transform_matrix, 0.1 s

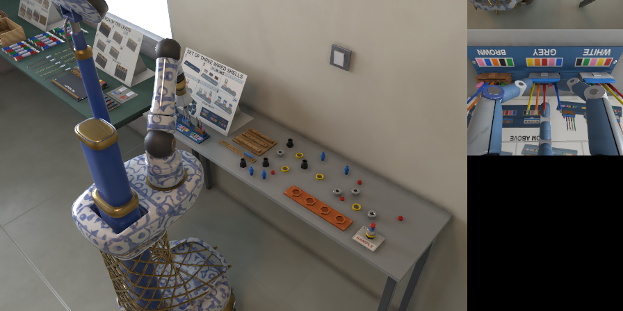R 433 315 840, 13 0 -99, 50 86 7, 47, tips 0 -32 147, 26 16 145, -27 16 147. Base. Camera -623 -1099 2099, 52 55 -66, 70 -72 -4
matrix: -0.855 0.501 0.135 0.433 0.506 0.862 0.004 0.315 -0.114 0.072 -0.991 0.840; gripper: 0.047; thumb: 0.000 -0.032 0.147; index: 0.026 0.016 0.145; middle: -0.027 0.016 0.147
base: 0.000 0.000 0.000

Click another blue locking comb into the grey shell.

matrix: -0.853 0.503 0.141 0.433 0.507 0.862 -0.007 0.314 -0.125 0.065 -0.990 0.845; gripper: 0.055; thumb: 0.000 -0.038 0.147; index: 0.036 0.019 0.148; middle: -0.032 0.019 0.147
